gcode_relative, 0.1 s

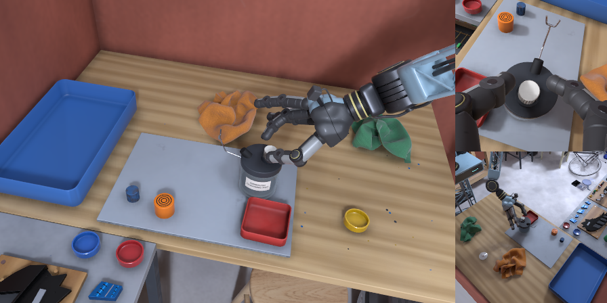R 735 89 154, 79 15 -59, 27 -96 11, 38, tips 0 -32 175, 30 105 171, 0 30 178, -30 108 170. Camera 745 750 749, 10 -71 -69, -98 -19 6

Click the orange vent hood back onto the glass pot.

G91 G1 X11.0 Y6.8 Z13.3 A0.0 B0.0 C0.0 S59.6
M100 (thumb) 0.0 -3.9 0.0
M100 (index) 0.0 3.2 -2.6
M100 (middle) 0.0 3.4 0.0
M100 (ring) 0.0 -1.3 0.7
